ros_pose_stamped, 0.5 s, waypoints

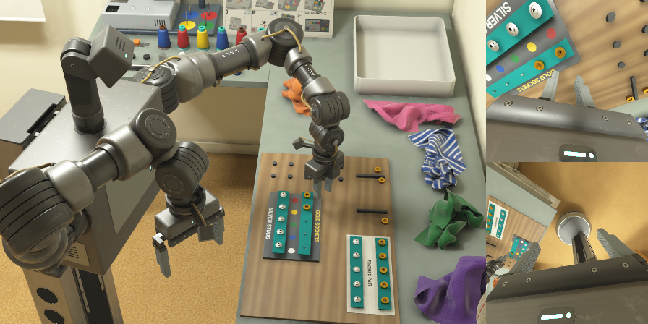R 372 -212 456, 0 0 -100, -50 -86 0, 110. L 464 422 69, 0 0 -100, 47 88 0, 31. Base. Camera 790 -994 1452, -28 70 -66, 94 35 -3
right_pose: {position: {x: 0.3718, y: -0.2118, z: 0.4561}, orientation: {x: -0.965, y: 0.261, z: -0.002, w: 0.000}}
right_gripper: {position: 0.1100}
left_pose: {position: {x: 0.4640, y: 0.4225, z: 0.0692}, orientation: {x: -0.243, y: -0.970, z: 0.002, w: 0.000}}
left_gripper: {position: 0.0314}
base: {forward: 0.0000, left: 0.0000, turn_left: 0.000}

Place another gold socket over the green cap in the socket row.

right_pose: {position: {x: 0.3720, y: -0.2118, z: 0.4560}, orientation: {x: -0.965, y: 0.261, z: -0.001, w: 0.000}}
left_pose: {position: {x: 0.5602, y: 0.5808, z: 0.0678}, orientation: {x: -0.513, y: -0.858, z: 0.000, w: 0.002}}
base: {forward: 0.0001, left: 0.0000, turn_left: 0.000}
